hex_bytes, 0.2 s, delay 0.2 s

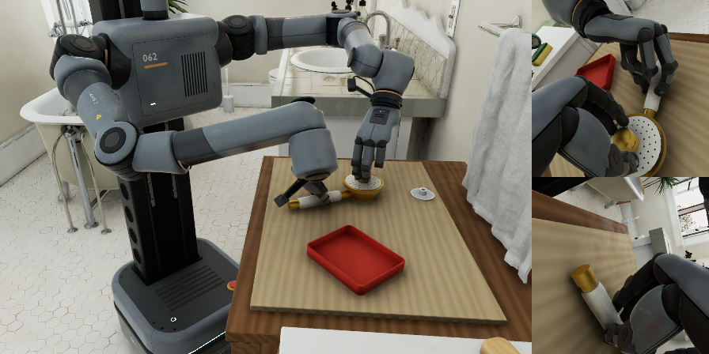R 112 456 775, 46 84 29, -38 -12 92, 14, tips 17 25 123, 24 56 125, 6 54 125, -14 43 56. L 211 415 807, 1 100 0, 44 0 90, 33, tips 17 -22 123, 26 -71 124, 6 -71 125, -13 -40 66. Camera 490, 0 47 88, 100 1 0

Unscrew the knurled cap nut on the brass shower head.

800800800800800800FFC8008008008008008008008008008008008007F18028007FF806D0CA7A800800800800800800800800800800800800
